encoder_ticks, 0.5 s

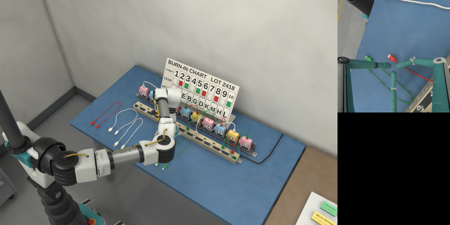R joints 83 41 -89 84 99 -98 48, 564 -255 811, -37 3 -93, 93 -7 -37, 16, tips 0 -14 169, 13 7 168, -13 7 167. Torso joints 316. Base. Camera -272 -955 2300, 52 40 -75, 57 -82 -4
2996,2512,1030,3000,3169,936,2594,16,0,-14,169,13,7,168,-13,7,167,316,0,0,2048

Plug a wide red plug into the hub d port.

2996,2512,1030,3000,3169,936,2594,24,0,-27,175,13,8,167,-13,8,168,316,0,0,2048
